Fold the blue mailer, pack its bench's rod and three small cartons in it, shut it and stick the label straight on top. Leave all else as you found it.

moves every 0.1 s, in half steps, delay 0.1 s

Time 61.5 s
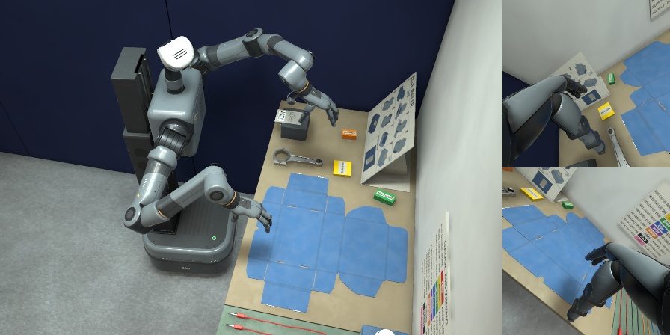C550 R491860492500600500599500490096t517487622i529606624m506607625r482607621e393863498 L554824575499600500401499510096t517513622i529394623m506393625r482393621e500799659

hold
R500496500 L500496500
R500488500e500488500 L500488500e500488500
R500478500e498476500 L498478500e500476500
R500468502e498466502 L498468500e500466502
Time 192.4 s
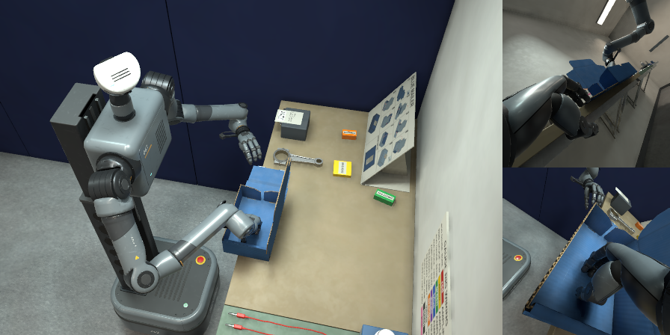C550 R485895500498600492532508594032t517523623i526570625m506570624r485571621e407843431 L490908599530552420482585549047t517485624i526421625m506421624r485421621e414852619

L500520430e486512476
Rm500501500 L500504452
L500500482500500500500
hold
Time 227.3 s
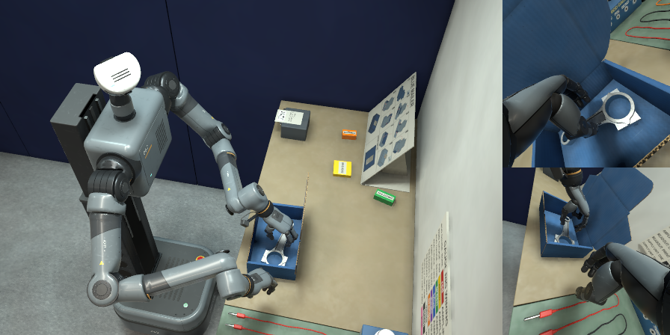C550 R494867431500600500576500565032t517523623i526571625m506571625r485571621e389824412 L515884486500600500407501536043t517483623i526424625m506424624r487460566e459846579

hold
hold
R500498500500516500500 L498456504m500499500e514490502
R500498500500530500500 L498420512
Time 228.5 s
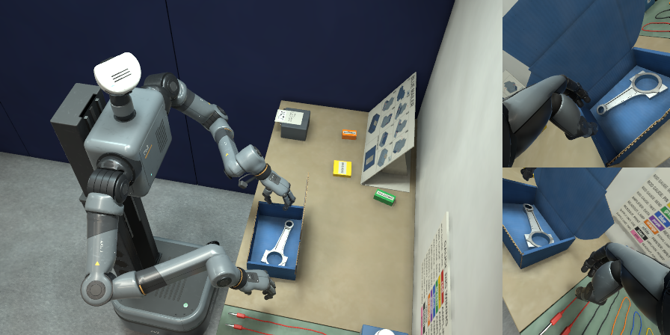C550 R494867431500600500598499519032t517523623i526571625m506571625r485571621e382828415 L514868517500600500406500535043t516483623i526424625m506423624r487460566e455845605

L523518598
L527522596500498500500
L529524594e466476564
L529526594e468472558
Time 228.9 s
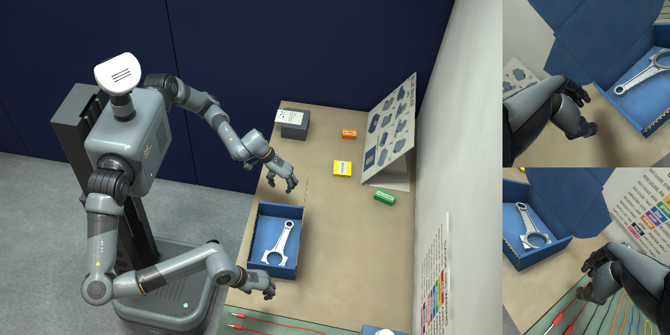C550 R494867431500600500599500515032t517523623i526571625m506571625r485571621e382829416 L519871538500600500406500534043t516483623i526424625m506423624r487460566e446842620

L529530594e468474552
L529534592502498500500e470476544
L530540588e472480536
L526540580500498498500e476482530
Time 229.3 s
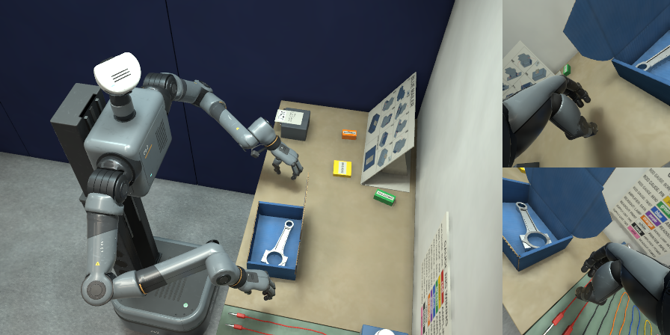C550 R494867431500600500599500515032t517523623i526571625m506571625r485571621e382829416 L525878558500600500406500534043t516483623i526424625m506423624r487460566e440837631

L516526550e484490518
L506510520
hold
hold
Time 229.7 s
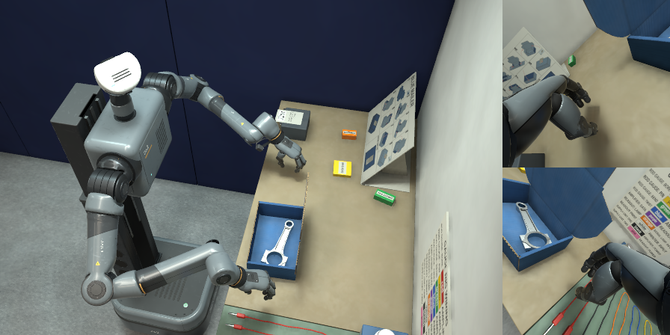C550 R494867432500600500599500515032t517523623i526571625m506571625r485571621e382829416 L529883570500600500406500533043t516483623i526424625m506423624r487460566e436834635

hold
hold
R500496500 L500496500
R500488500e498486498 L500488498e502488500
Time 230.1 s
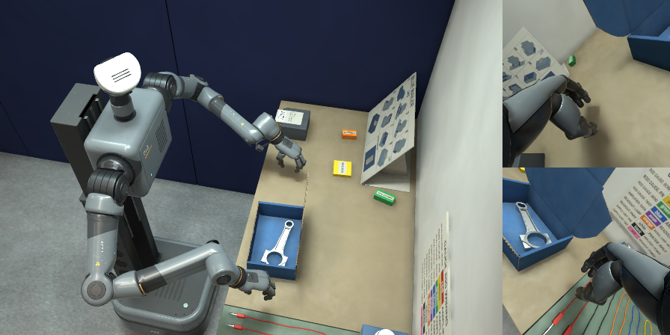C550 R494867431500600500599500515032t517523623i526571625m506571625r485571621e382829416 L529883570500600500406500533043t516483623i526424625m506423624r487460566e436834635

R500476500e498472498 L500476498e502476498
R498466500e498462500 L500464500e500464498
R498456500e500458500 L498454502e500458500
R500446500e500456498 L498446502e502454502
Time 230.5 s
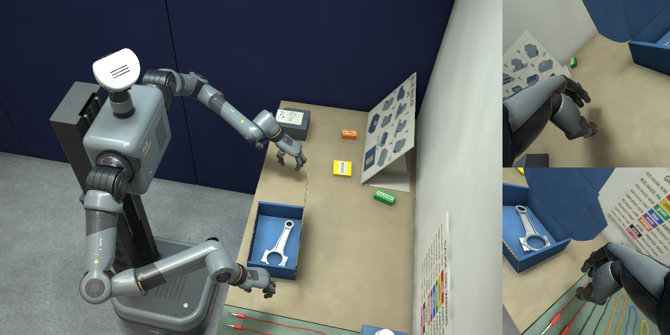C550 R494862431500600500599500515032t517523623i526571625m506571625r485571621e382824415 L529878570500600500406500533043t516483623i526424625m506423624r487460566e436830635

R500450500e502456498 L500452500e502456502
R500458500e500458500 L500458500e502458500
R500460500e500460500 L500460500e500460498
R500458500e500460500 L500458500e500460500
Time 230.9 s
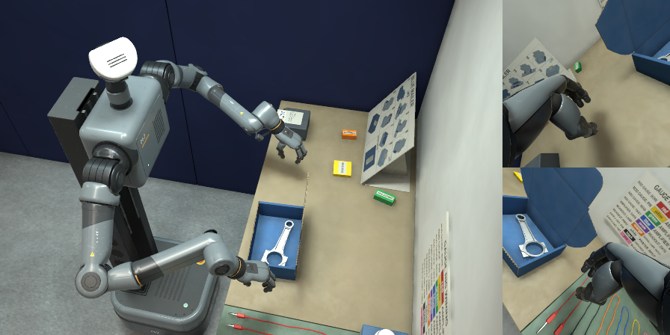C550 R494852431500600500599500515032t517523623i526571625m506571625r485571621e382814415 L529868570500600500406500533043t516483623i526424625m506423624r487460566e436820636

R500460502e500460500 L500462500e502460500
R500460502e500460500 L500460500e502460500
R500460500e500460500 L500458500e500460500
R500462500e498460502 L500462500e500460498
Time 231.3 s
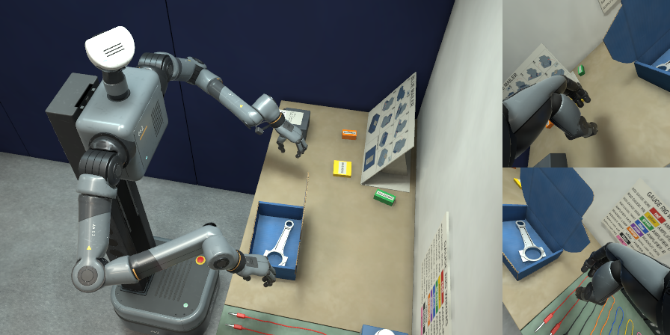C550 R494842431500600500599500515032t517523623i526571625m506571625r485571621e382803415 L529858570500600500406500533043t516483623i526424625m506423624r487460566e437809636

R500460500e498458502 L500460500e500458498
R500456500e500456500 L498456500e500456500
R500456500e500456500 L498456500e500456500
R500458500e498458500 L500458500e500458500
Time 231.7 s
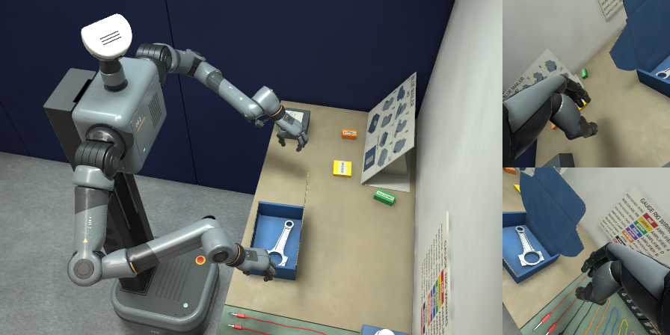C550 R494834431500600500599500515032t517523623i526571625m506571625r485571621e382796415 L529850570500600500406500533043t516483623i526424625m506423624r487460566e436802636

R500460500e498460500 L500460500e502460500
R500466500e498462502 L500466500e500462498
R500476500e498468504 L500478500e498468496
L500490500
